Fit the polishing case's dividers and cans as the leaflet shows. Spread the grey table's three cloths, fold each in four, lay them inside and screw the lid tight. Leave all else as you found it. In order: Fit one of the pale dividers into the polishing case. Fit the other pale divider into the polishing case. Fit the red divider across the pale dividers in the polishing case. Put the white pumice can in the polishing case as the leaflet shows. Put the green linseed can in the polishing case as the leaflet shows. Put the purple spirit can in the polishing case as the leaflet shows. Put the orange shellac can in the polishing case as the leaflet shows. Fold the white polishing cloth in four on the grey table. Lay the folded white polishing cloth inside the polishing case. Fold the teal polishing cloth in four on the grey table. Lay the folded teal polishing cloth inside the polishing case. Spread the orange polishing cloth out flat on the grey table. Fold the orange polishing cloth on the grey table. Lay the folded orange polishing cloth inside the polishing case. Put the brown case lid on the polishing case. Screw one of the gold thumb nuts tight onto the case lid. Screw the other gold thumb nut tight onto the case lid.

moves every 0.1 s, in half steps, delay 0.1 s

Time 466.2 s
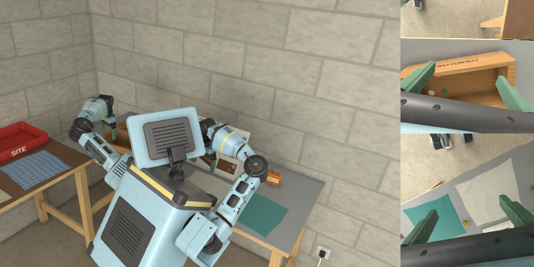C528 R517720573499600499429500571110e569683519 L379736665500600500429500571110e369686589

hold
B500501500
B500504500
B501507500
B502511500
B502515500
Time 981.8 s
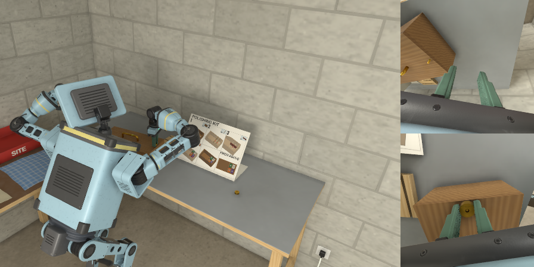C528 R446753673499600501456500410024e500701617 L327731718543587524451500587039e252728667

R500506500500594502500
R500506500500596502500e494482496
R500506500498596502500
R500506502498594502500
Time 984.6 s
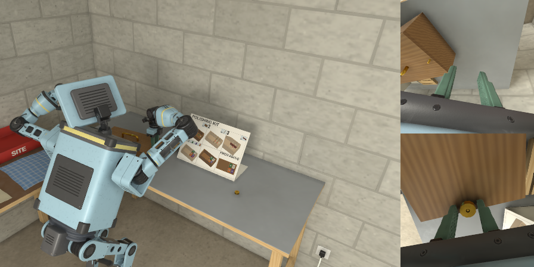C528 R445753673499600500527500596035e495688613 L327731718543587524451500587039e252728667

R500502500500406500500e512522504
R500502500500398500500
R500500500500396500500
R502500502502396500500e510522504
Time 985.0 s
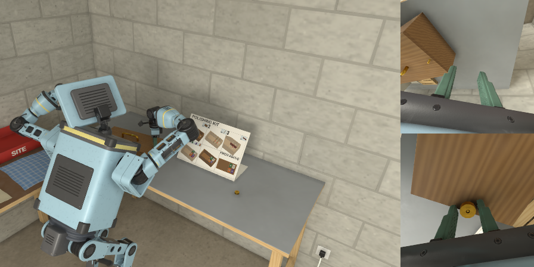C528 R445753673499600500461500592035e498694615 L327731718543587524451500587039e252728667

R500500500502396498500
R500500500500394498500
R500500500500394498500e506522508
R500502500500396500500
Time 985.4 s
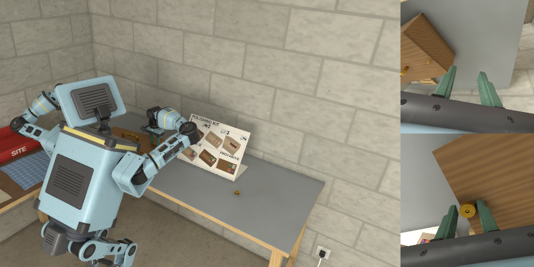C528 R446753673499600501407499536035e499699616 L327731718543587524451500587039e252728667

R500500500500396500500
R500500500500396498500e504516504
R500500500500394498500
R500500500500394498500
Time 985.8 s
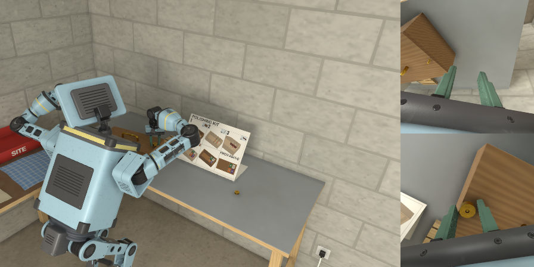C528 R445753673499600500409499458035e500703617 L327731718543587524451500587039e252728667

R500502500500396500500e504518504
R500500500500396500500
R500500500500396498500
R500500500500396498500e502518506
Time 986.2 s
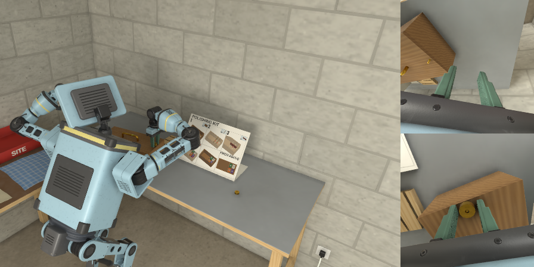C528 R446753673499600500466500406035e501708619 L327731718543587524451500587039e253728667

R500500500500396500500
R500500500500394500500e500510504
R500502500500394500500
R498500500502396498500
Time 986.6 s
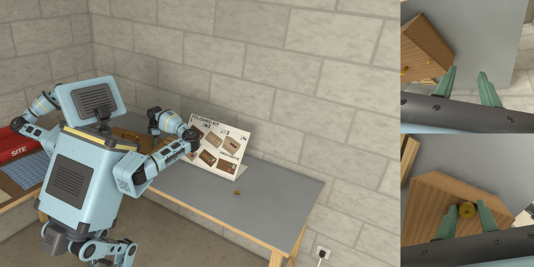C528 R446753673499600500544500410035e501711620 L327731718543587524451500587039e252728667

R500500500502396498500
R500500500500394500500e500512504
R500500500500396500500
R500500500500396498500
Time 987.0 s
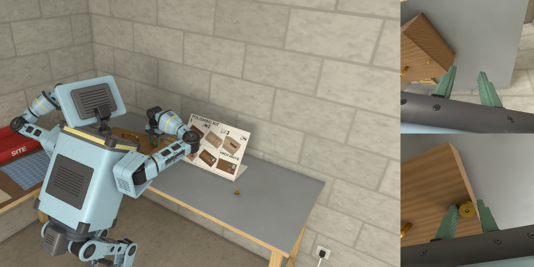C528 R445753673499600500595501468035e501714621 L327731718543587524451500587039e252728667

R500500500500394498500e498512506
R500500500500394500500
R500500500500420500500
R500502500500462500500
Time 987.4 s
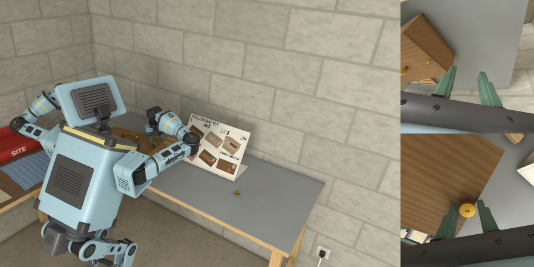C528 R445753673499600500592501540035e501718622 L327731718543587524451500587039e252728666

hold
hold
R500500500500500500465
hold
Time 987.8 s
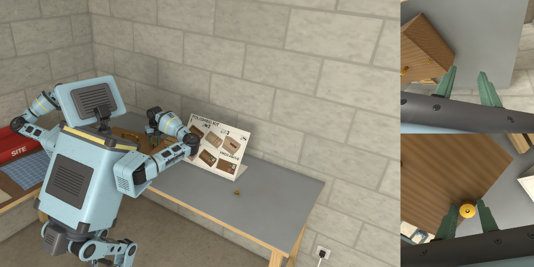C528 R445753673499600500590501544028e501718622 L327731718543587524451500587039e252728666

hold
hold
hold
hold
R500500500500544500500e500480494
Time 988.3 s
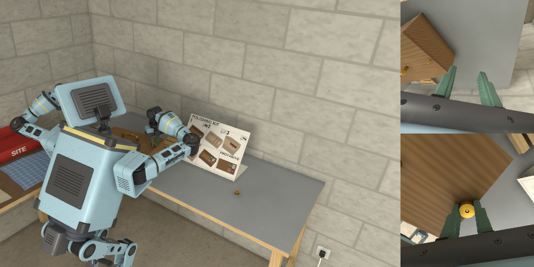C528 R445753673499600500590501544024e501718622 L327731718543587524451500587039e252728666

R500500500500590500500e500458488
R500500500500604500500
R500500500500604502500e500478492
R500500500500606502500
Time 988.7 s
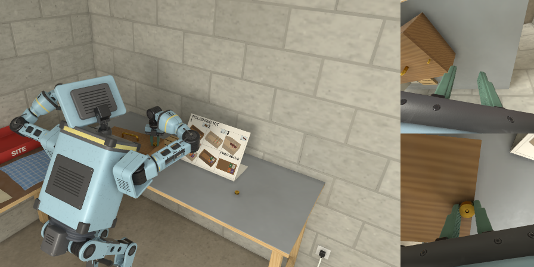C528 R445753673499600500596501473024e501711620 L327731718543587524451500587039e252728667

R500500500500604502500e500480492
R500500500500604502500
R500500500500606502500
R500498500500606502500e498482494
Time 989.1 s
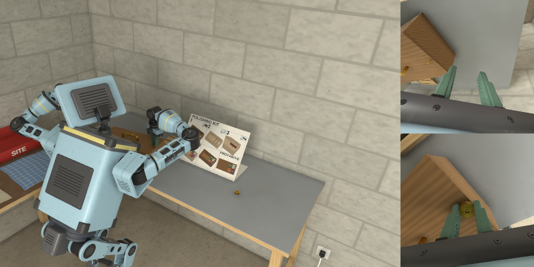C528 R445753673499600500548500412024e501707619 L327731718543587524451500587039e252728667

R500498500500606502500
R500498500500604502500
R500498500500604502500e498480492
R500498500500606502500
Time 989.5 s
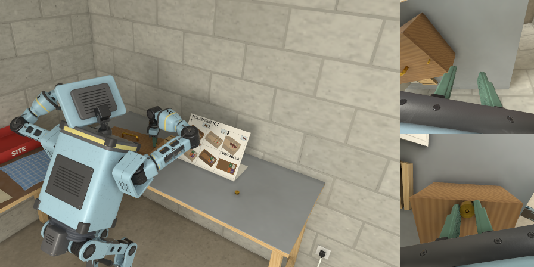C528 R445753673499600500470500405024e500703617 L327731718543587524451500587039e252728667

R500498500500604502500
R500498500500604502500
R500498500500606502500
R500498500500606502500
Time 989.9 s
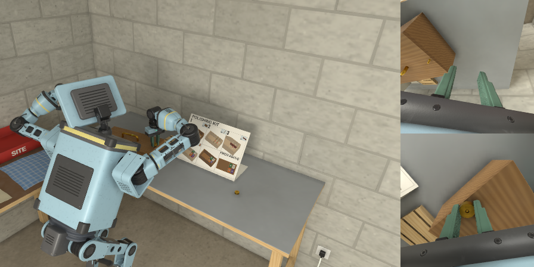C528 R446753673499600500411499455024e500700616 L327731718543587524451500587039e252728667

R500498500500604502500e494476492
R500498500500604502500
R500498500500604502500
R500498500500604502500e492476492
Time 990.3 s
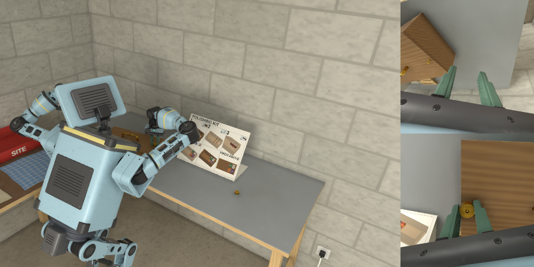C528 R446753673500600500405500532024e498696615 L327731718543587524451500587039e252728667

R500498500500606502500
R500498500500606502500
R500498500500604502500e490472490
R500498500502604502500
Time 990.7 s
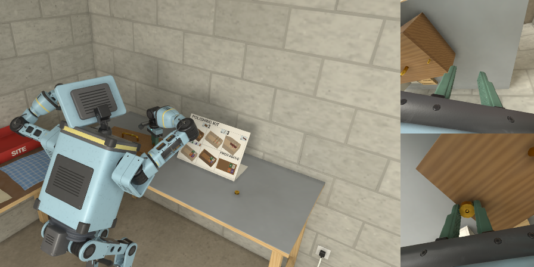C528 R446753673499600500457500590024e496690614 L327731718543587524451500587039e253728667

R500498500500604502500
R498498500500604502500e486472492
R498498500500598500500
R500498498500560500500
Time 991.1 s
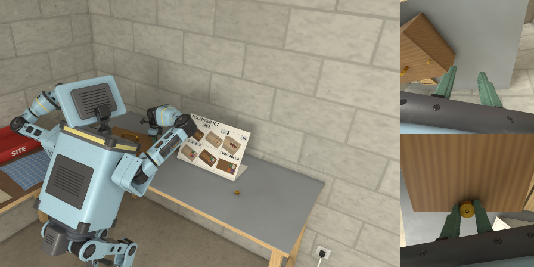C528 R446753673499600500532500595024e493684612 L327731718543587524451500587039e252728667

R500498498500522500500
hold
hold
R498498500500498500511
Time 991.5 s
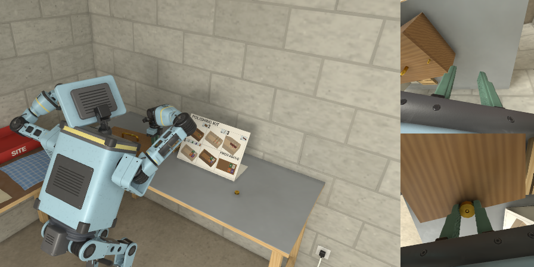C528 R446753673499600500542500591024e492684612 L327731718543587524451500587039e252728667

hold
Re506508500
hold
R502502500
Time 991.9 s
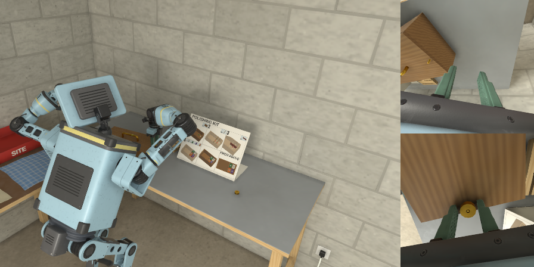C528 R445753673499600500541500591035e493685612 L327731718543587524451500587039e252728667

hold
R500502498500494500500
R500500500500456500500e516524504
R500500500500414500500e526550513
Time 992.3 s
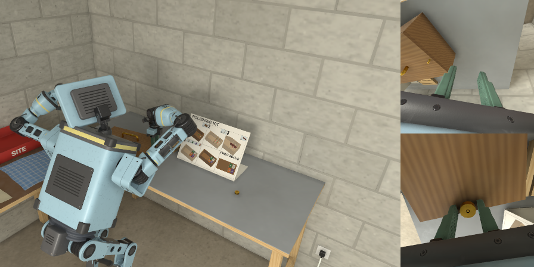C528 R445753673499600500527500596035e494687613 L327731718543587524451500587039e252728667

R502500500500398500500
R502500500500396498500
R500500502502394498500
R498502500500394500500
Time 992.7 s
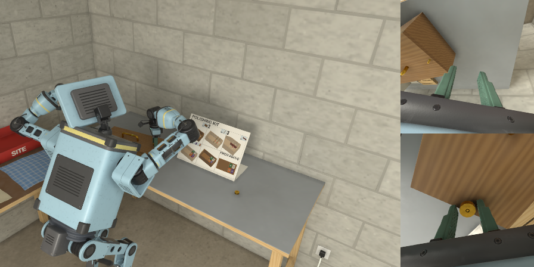C528 R445753673499600501451499587035e498696615 L327731718543587524451500587039e253728667

R500500500500392500500
R500500500500392500500e506520506
R500500500500394498500
R500500500500394498500
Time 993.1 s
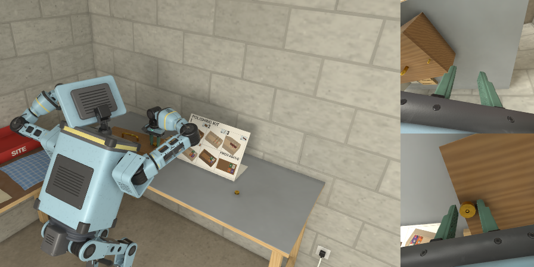C528 R446753673499600500401499514035e500701617 L327731718543587524451500587039e252728667

R500502500500394500500e502512504
R500500500500394500500
R500500500500394498500e502508502
R500500500500394498500
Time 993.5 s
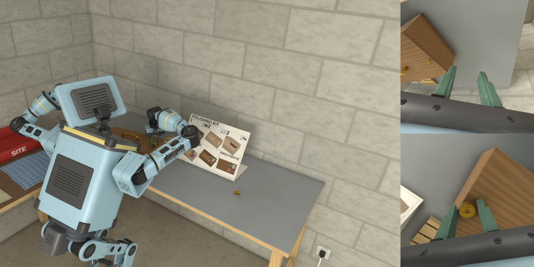C528 R446753673499600500421500438035e501704618 L327731718543587524451500587039e252728667

R500500500500394500500
R500502500500394500500e504518504
R500500500502394500500
R500498500500394498500
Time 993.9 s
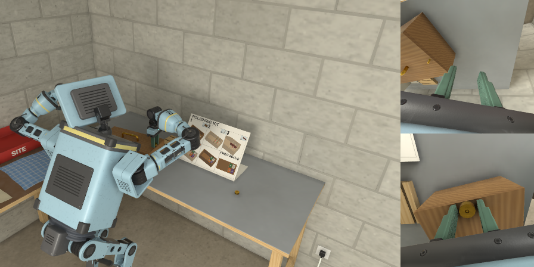C528 R445753673499600500480500402035e501708619 L327731718543587524451500587039e252728667

R500500500500392498500e500516506
R500500500500392500500
R500500500500394500500e502512502
R500500500500396498500
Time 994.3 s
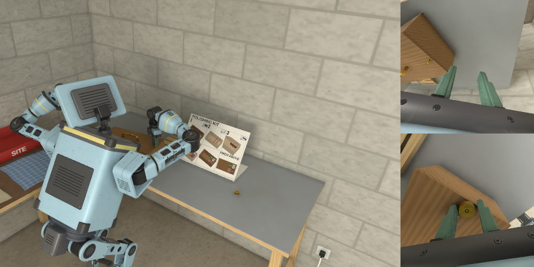C528 R446753673499600500558501419035e501712620 L327731718543587524451500587039e252728667

R500500500500394498500
R500500500500392500500e500518506
R500502500500394500500 Le498502500
R500500500502394500500e500508502
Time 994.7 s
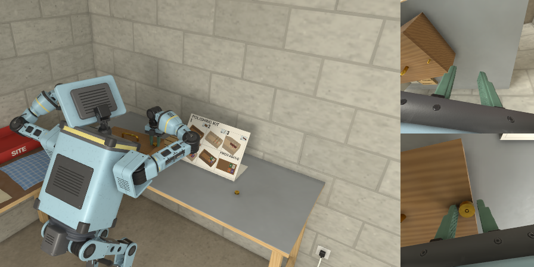C528 R445753673499600500599501486035e501715621 L327731718543587524451500587039e252728666

R500502500500394500500
R500498500500402500500
R500500500500438500500
R500500500
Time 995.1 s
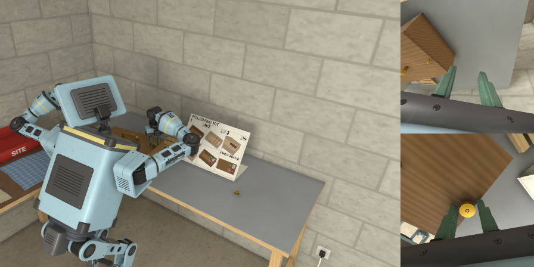C528 R445753673499600500587501550035e501718622 L327731718543587524451500587039e252728667

hold
R500500500500500500465
hold
hold
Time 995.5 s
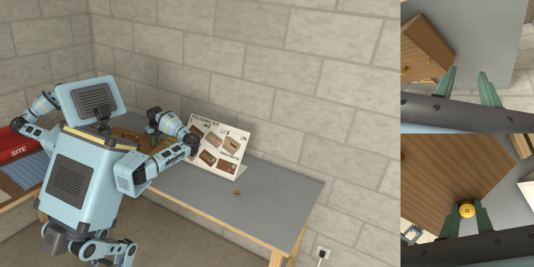C528 R446753673499600500586501551025e501718622 L327731718543587524451500587039e252728667

hold
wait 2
R500500500500546500500e502492496
R500500500500590500500 Le500504502
R500500500500604500500e502486494
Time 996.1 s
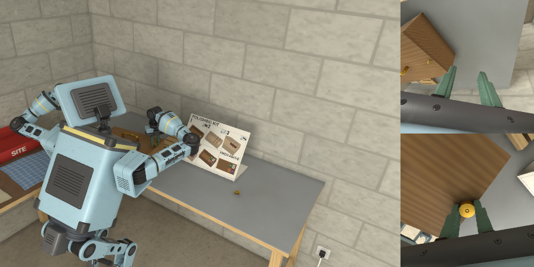C528 R445753673499600500598501520025e501717621 L327731718543587524451500587039e252728667

R500500500500606500500
R500500500500606500500e500480494
R500500500500606502500
R500500500500606502500
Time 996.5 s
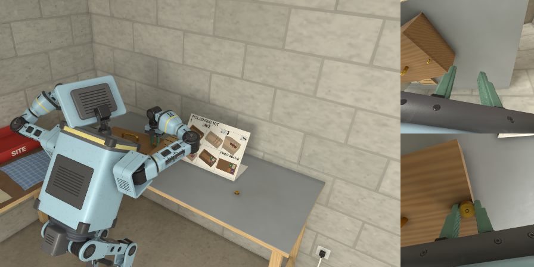C528 R445753673499600500576501435025e501713620 L327731718543587524451500587039e253729667

R500500500500608502500e498482496
R500500500500608502500
R500500500500608500500
R500500500500606500500e498484496
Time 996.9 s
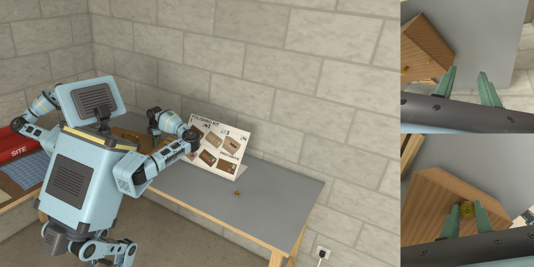C528 R445753673499600500515500401025e501710619 L327731718543587524451500587039e253728667

R500500500500606502500
R500500500500606502500e496480496
R500500500500606502500
R500500498500606502500
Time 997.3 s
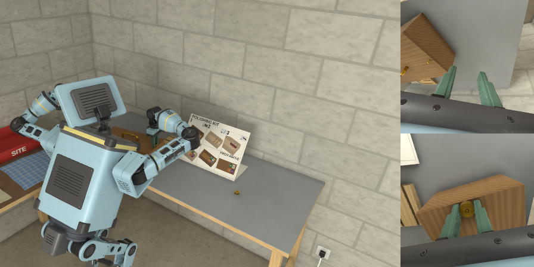C528 R445753673499600500439500421024e501706618 L327731718543587524451500587039e253728667

R500500498500606502500e498480492
R500500498500608502500
R500498498500608502500e496478492
R500498498500606502500
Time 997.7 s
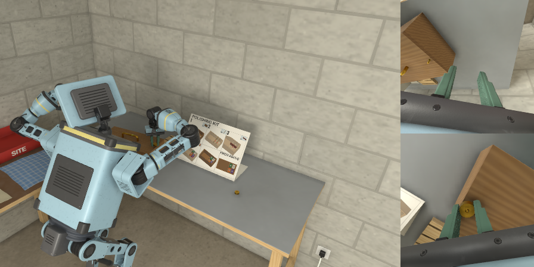C528 R445753673500600501401500490024e500701617 L327731718543587524451500587039e253728667

R500498498500606502500e496478492
R500498498500606504500
R498498498500606504500e494478492
R498498498500608502500
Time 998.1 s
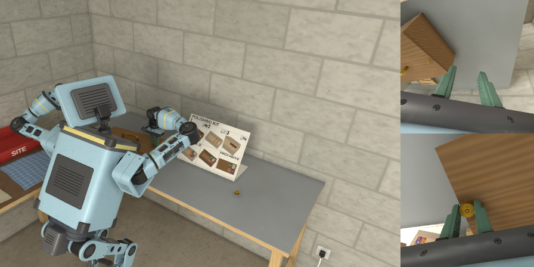C528 R446753673500600500424499565024e499697616 L327731718543587524451500587039e253728667

R498498498500606502500e492476492
R498498498500606502500
R498498498500606502500e490474492
R498498498500606502500
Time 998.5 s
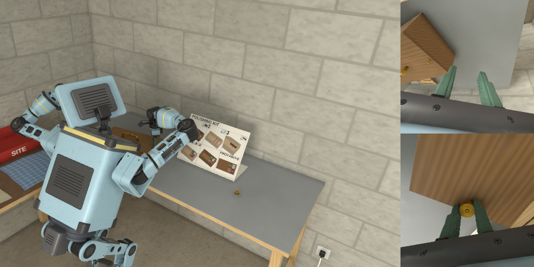C528 R446754673500600500494500600024e496691614 L327731718543587524451500587039e253729667

R498498500500600502500
R498498500500562502500e494484494
hold
hold
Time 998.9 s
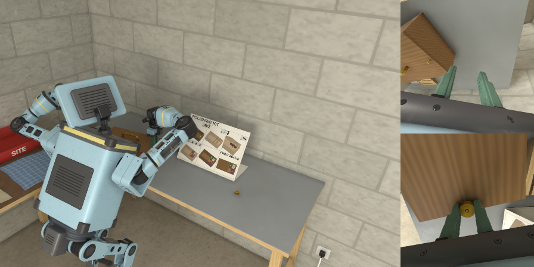C528 R446754673500600500541500591024e495688613 L327731718543587524451500587039e253728667

hold
R498498500502500502511
hold
hold
